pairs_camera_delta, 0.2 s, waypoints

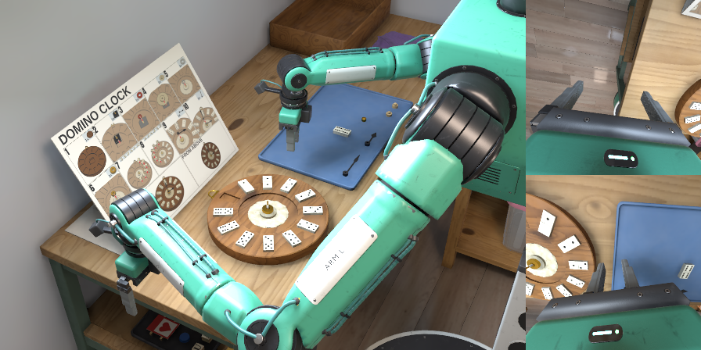R 78 -86 1751, 1 77 63, 27 -61 74, 31. L -227 228 1351, 2 77 64, 49 -57 66, 110. Base. Camera 1155, -2 -77 -64

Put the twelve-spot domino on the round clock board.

R: position x=+42 y=-31 z=+36 rotation rx=+0.2 ry=+3.4 rz=+2.3 | L: position x=+0 y=+0 z=+0 rotation rx=-0.1 ry=+0.0 rz=+0.0 | base forward=+0 left=+0 turn_left=+0.0
